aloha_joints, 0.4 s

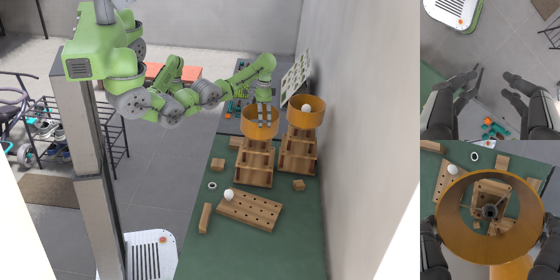R joints -26 54 29 23 132 132 75, 631 75 352, 0 0 -100, 12 99 0, 126, tips 19 -93 134, 18 93 134, -18 93 134, -18 -93 134. L joints 54 -19 49 82 121 146 -1, 292 489 191, -1 0 -100, -38 93 0, 44, tips 18 30 146, 18 -30 147, -18 -30 147, -18 30 147. Torso joints 783. Base. Camera 150 -1242 1228, 15 79 -59, 98 -18 1
[0.941, -0.329, 0.854, 1.429, 2.111, 2.552, -0.010, 0.35, 0.018, 0.030, 0.146, 0.018, -0.030, 0.147, -0.018, -0.030, 0.147, -0.018, 0.030, 0.147, -0.459, 0.936, 0.497, 0.394, 2.299, 2.304, 1.308, 1.00, 0.019, -0.093, 0.134, 0.018, 0.093, 0.134, -0.018, 0.093, 0.134, -0.018, -0.093, 0.134, 0.783, 0.000, 0.000, 0.000]

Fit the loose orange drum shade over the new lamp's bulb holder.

[0.619, -0.236, 0.613, 1.488, 2.255, 2.370, 0.459, 0.35, 0.018, 0.030, 0.146, 0.018, -0.030, 0.147, -0.018, -0.030, 0.147, -0.018, 0.030, 0.147, -0.457, 0.950, 0.585, 0.304, 2.287, 2.321, 1.295, 1.00, 0.019, -0.100, 0.128, 0.018, 0.102, 0.128, -0.018, 0.102, 0.129, -0.018, -0.102, 0.129, 0.779, 0.000, 0.000, 0.000]
